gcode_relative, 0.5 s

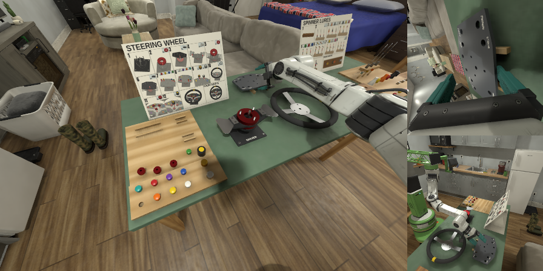R 1052 -395 54, 78 0 -63, -63 0 -78, 94. Base. Camera 512 166 442, 58 -24 -78, -39 -92 0

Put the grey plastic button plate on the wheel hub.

G91 G1 X21.9 Y-0.1 Z3.9 A0.0 B-9.1 C0.1 S94.0
